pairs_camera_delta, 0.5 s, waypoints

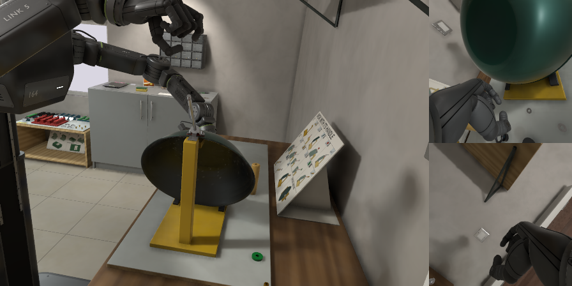R -42 -162 542, 57 80 18, 81 -50 -31, 10, tips 14 23 90, 14 56 92, 5 36 62, -9 34 55, -18 33 50. L -16 90 1066, -6 95 29, -53 -28 80, 7, tips 14 -25 91, 15 -54 92, 6 -37 62, -8 -33 55, -18 -33 50. Base. Camera 538, 8 -94 -33

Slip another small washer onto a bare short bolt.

R: position x=+0 y=+1 z=-1 thumb thumb_x=+0 thumb_y=+0 thumb_z=+0 index index_x=+0 index_y=+0 index_z=+0 middle middle_x=+0 middle_y=+0 middle_z=-1 ring ring_x=+0 ring_y=+0 ring_z=+0 little little_x=+0 little_y=+0 little_z=-1 | L: position x=-19 y=+71 z=+3 rotation rx=+0.3 ry=-3.9 rz=-1.7 thumb thumb_x=+0 thumb_y=-1 thumb_z=+0 index index_x=+0 index_y=+0 index_z=+0 middle middle_x=+0 middle_y=+0 middle_z=+0 ring ring_x=+0 ring_y=+0 ring_z=+0 little little_x=+1 little_y=+0 little_z=+0 | base forward=+0 left=+0 turn_left=+0.0
